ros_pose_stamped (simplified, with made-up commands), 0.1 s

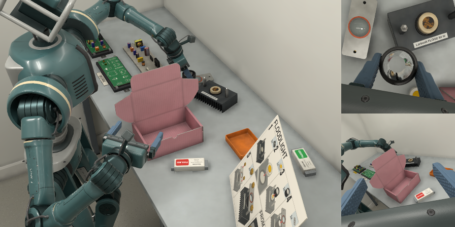R 348 -296 393, 23 97 -12, 96 -25 -12, 110. L 436 390 117, 36 12 -92, 33 -94 1, 55. Base. Camera 576 -1331 1267, -10 78 -61, 99 8 -7
right_pose: {position: {x: 0.3484, y: -0.2957, z: 0.3932}, orientation: {x: -0.615, y: -0.426, z: -0.495, w: 0.442}}
right_gripper: {position: 0.1100}
left_pose: {position: {x: 0.4360, y: 0.3903, z: 0.1170}, orientation: {x: -0.967, y: -0.167, z: -0.193, w: 0.027}}
left_gripper: {position: 0.0550}
base: {forward: 0.0000, left: 0.0000, turn_left: 0.000}

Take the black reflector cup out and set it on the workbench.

right_pose: {position: {x: 0.3485, y: -0.2956, z: 0.3932}, orientation: {x: -0.615, y: -0.426, z: -0.495, w: 0.442}}
left_pose: {position: {x: 0.4046, y: 0.3946, z: 0.0778}, orientation: {x: -0.940, y: -0.274, z: -0.198, w: 0.052}}
left_gripper: {position: 0.0513}
base: {forward: -0.0002, left: 0.0000, turn_left: 0.000}
